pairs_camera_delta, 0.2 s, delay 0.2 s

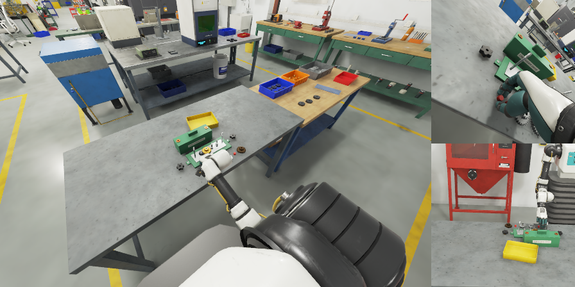R -50 144 807, 0 68 74, -59 -59 55, 15, tips 15 32 124, 24 62 126, 6 62 125, -10 40 66, -22 39 59. Base. Head -36 47. Camera 709, 0 -68 -74

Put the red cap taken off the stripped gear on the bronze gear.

position x=+0 y=+0 z=+0 grip=-15 thumb thumb_x=+0 thumb_y=+4 thumb_z=+0 index index_x=+0 index_y=-7 index_z=+0 middle middle_x=+0 middle_y=-6 middle_z=+0 ring ring_x=+0 ring_y=+0 ring_z=+1 little little_x=+0 little_y=+0 little_z=+0 | base forward=+0 left=+0 turn_left=+0.0
